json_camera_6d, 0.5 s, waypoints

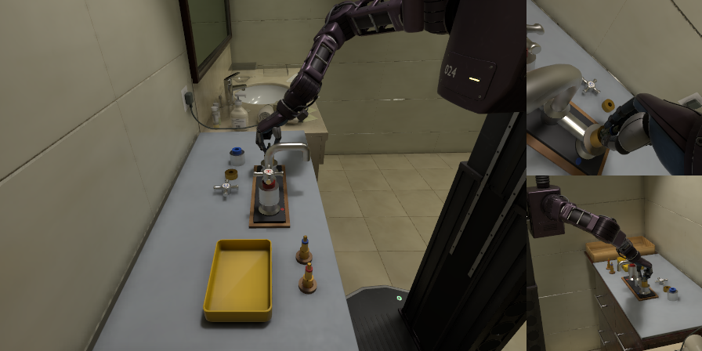R 16 -77 846, 3 84 54, -100 0 4, 9, tips 13 25 105, 20 47 106, 6 48 106, -8 34 56, -18 33 50. Base. Camera 1321, -3 -84 -54
{"arm": {"position": [0.016, -0.077, 0.846], "rotation": [-0.034, 0.541, -0.840, -0.999, 0.004, 0.043], "gripper": 0.009, "thumb": [0.013, 0.025, 0.105], "index": [0.020, 0.047, 0.106], "middle": [0.006, 0.048, 0.106], "ring": [-0.008, 0.034, 0.056], "little": [-0.018, 0.033, 0.050]}, "base": [0.000, 0.000, 0.000]}

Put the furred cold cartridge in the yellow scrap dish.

{"arm": {"position": [0.016, -0.095, 0.834], "rotation": [-0.034, 0.541, -0.840, -0.999, 0.004, 0.043], "gripper": 0.000, "thumb": [0.014, 0.030, 0.103], "index": [0.019, 0.046, 0.105], "middle": [0.006, 0.046, 0.105], "ring": [-0.008, 0.034, 0.052], "little": [-0.018, 0.033, 0.047]}, "base": [0.000, 0.000, 0.000]}
